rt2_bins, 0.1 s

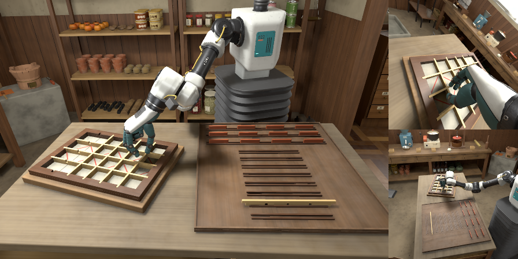R 498 -579 75, 5 0 -100, 12 -99 1, 16, tips 15 31 124, 21 62 126, 4 62 125, -9 38 59, -21 38 55. Base. Camera 1192 -557 531, -85 17 -50, 22 98 -3

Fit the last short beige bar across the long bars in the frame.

0 139 143 128 129 130 142 212 128 128 128 128 128 128 128 128 128 128 128 128 128 128 128 128 128 128
